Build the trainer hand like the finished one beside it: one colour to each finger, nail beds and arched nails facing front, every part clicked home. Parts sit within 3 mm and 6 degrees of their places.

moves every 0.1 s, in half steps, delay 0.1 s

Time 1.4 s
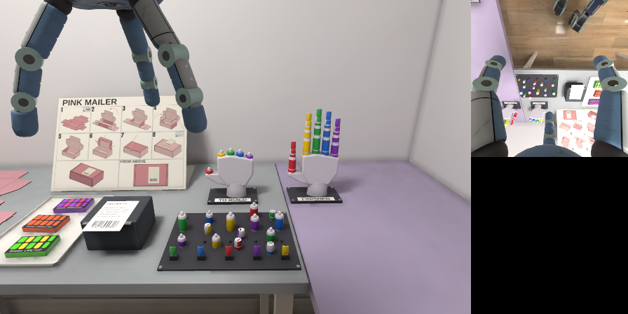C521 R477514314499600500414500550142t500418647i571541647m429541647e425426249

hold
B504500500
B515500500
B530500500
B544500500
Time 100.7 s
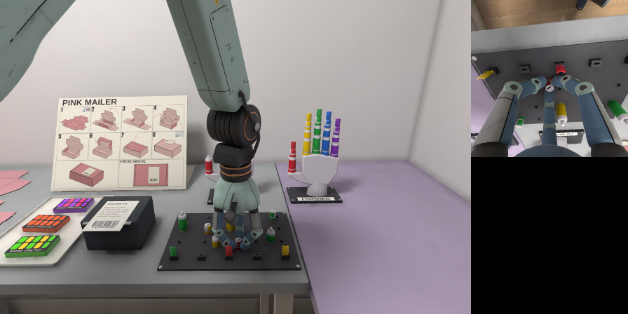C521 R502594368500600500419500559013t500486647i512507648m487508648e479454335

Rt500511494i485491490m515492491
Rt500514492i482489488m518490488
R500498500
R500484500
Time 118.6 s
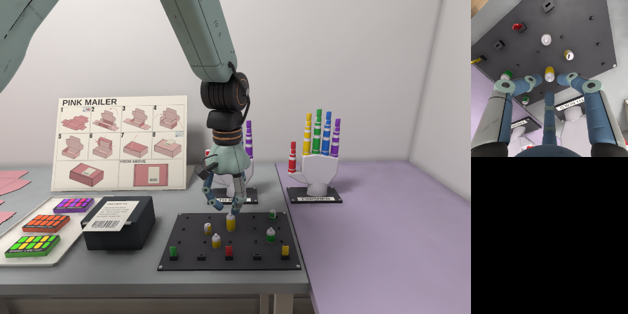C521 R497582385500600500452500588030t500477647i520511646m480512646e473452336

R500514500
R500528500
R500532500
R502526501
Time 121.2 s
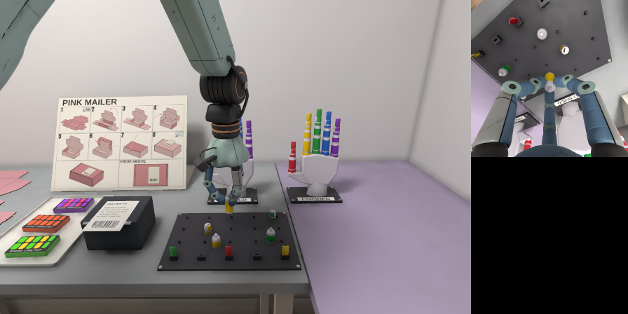C521 R496575390500600500452500588014t500486646i513508646m486508646e470449335

R486408560
R486408563
R485410564
R488418570
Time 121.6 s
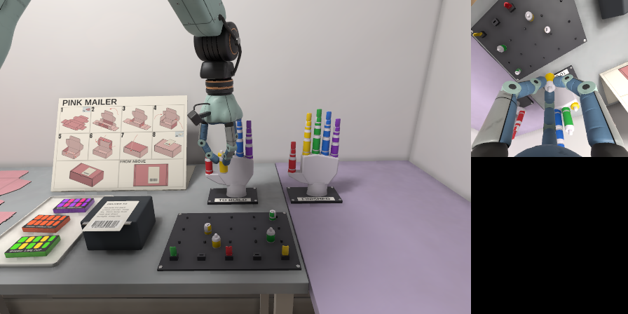C521 R493555403500600500452500588014t500486646i513508646m486508646e466448334

R490432581
R494468582
R498512577
R501542557
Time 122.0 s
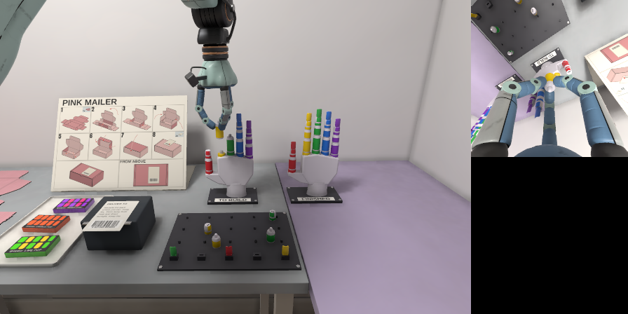C521 R491544420500600500452500588014t500486646i513508646m486508646e466456343

R501548528
R501534506
hold
hold
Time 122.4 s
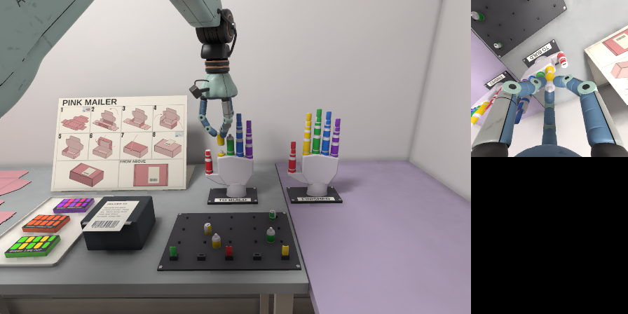C521 R491552426500600500452500588014t500486646i513508646m486508646e467460347

R500502500
hold
hold
hold
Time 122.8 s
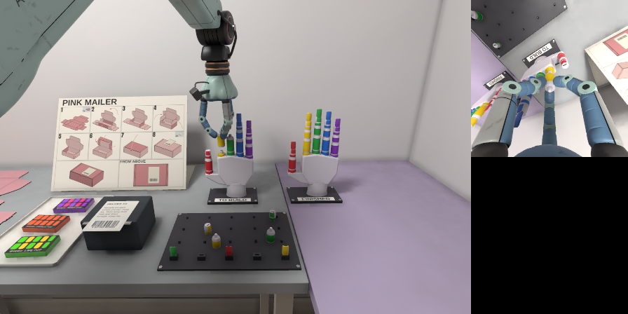C521 R491552426500600500452500588014t500486646i513508646m486508646e467460347

R498508499t500513493i483490490m517490490
R498516499t500520488i475485482m526485482
R500516500t500521487i474484480m527484480
R500514500
R501514498i474485481
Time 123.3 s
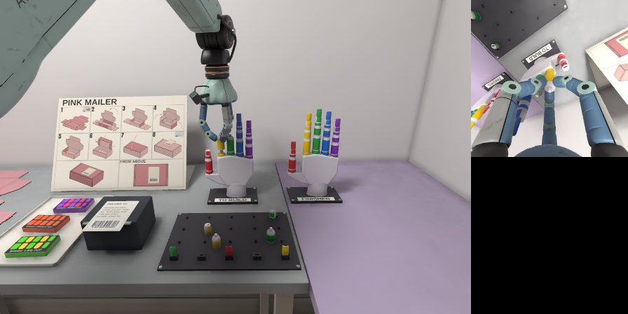C521 R491555425500600500452500588013t500487645i512507645m487508646e467461348

R500514500
R500518500
R500524500
R500530500
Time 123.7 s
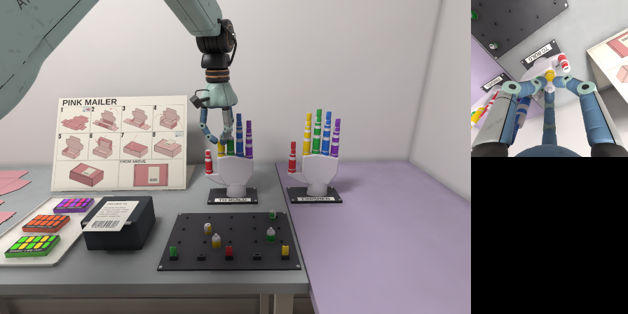C521 R491557425500600500452500588012t500487645i512507645m487508645e467462349

R500530500
hold
R500528500
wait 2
R501516498
R501508498
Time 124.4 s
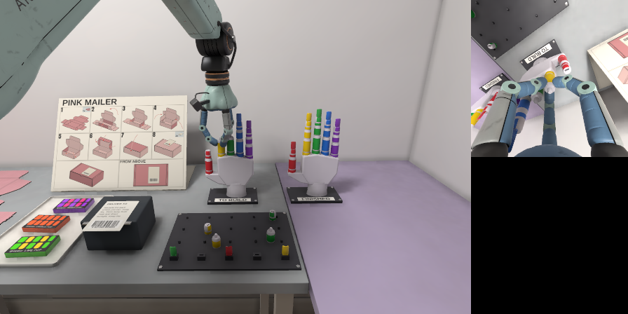C521 R491558425500600501452499588012t500487645i512507645m487508645e467462349

R500502500
R500498500
R501496498
hold
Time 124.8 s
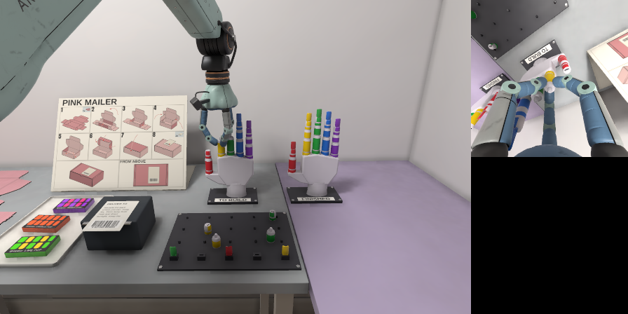C521 R491558425500600500452500588012t500487645i512507645m486508645e467462349

hold
Rt500511495i486492492m515492492
Rt500500499i499500500m501500500
Rt500498500i502501500m498501500
Rt500496500i503502500m497502500
R500500500
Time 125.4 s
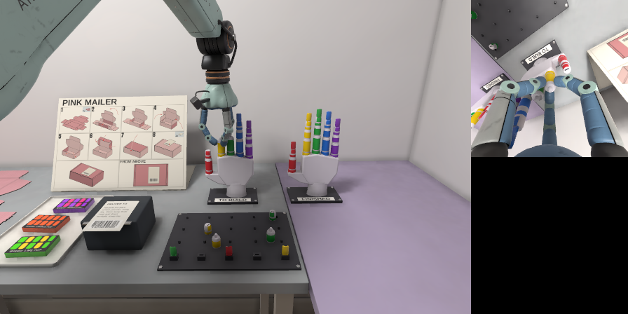C521 R491557425500600500452500588018t500484645i515509646m484509646e467462348

hold
Rt500498500i501500500
Rt500497500i502501500m499500500
R500494500t500497501i503501501
R500482500t500497501m498501501
R498472499
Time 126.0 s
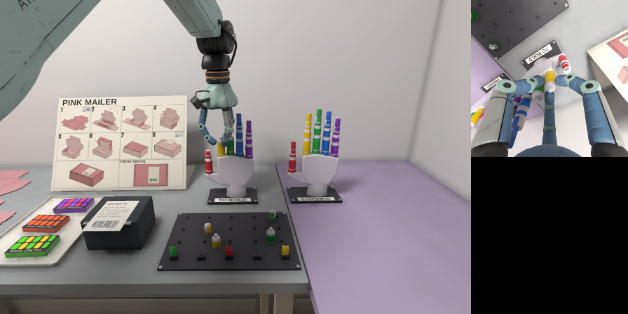C521 R491556425500600500452500588025t500480646i518510646m482510646e467461348

R498466499
R500462490
R499458472500496500500
R501474444500492500500
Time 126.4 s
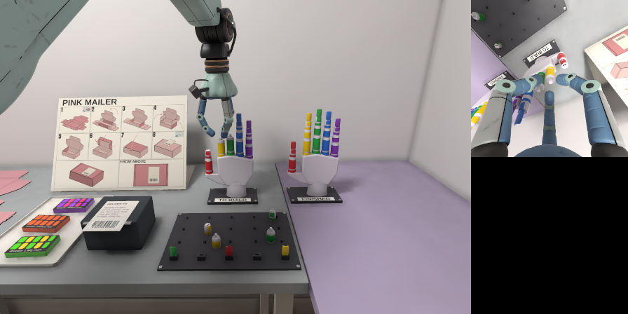C521 R491549424500600500452500588027t500478646i518511647m481511647e466456344

R502502417500488500500
R504528401500482500500
R506546403500478500500
R509560405497476500500
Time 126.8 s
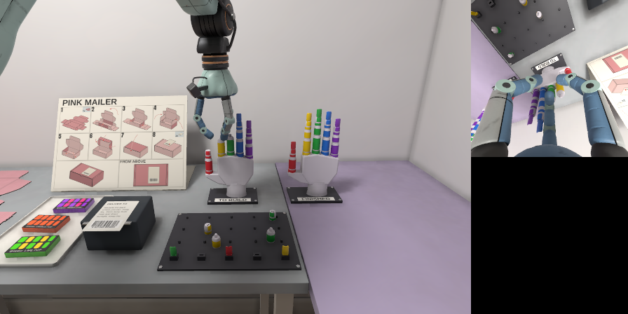C521 R492551406500600501443499582027t500478646i519511647m481511647e465446332

R511566409497474500500
R512566410498474499500
R511564412498474499500
R511564412498476499500
